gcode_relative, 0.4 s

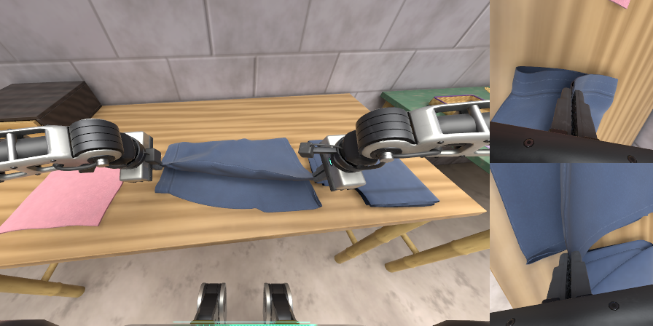R 384 -196 877, 34 4 -94, 93 10 34, 3. L 431 255 867, 50 6 -86, 86 9 51, 3. Base. Head 0 48. Camera 119 0 1226, 67 0 -74, 0 -100 0

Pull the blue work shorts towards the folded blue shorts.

T1 G91 G1 X-23.1 Y-1.4 Z-14.7 A0.0 B0.0 C0.0 S5.7
T2 G91 G1 X-19.4 Y-1.9 Z-11.1 A0.4 B-2.5 C0.0 S5.0
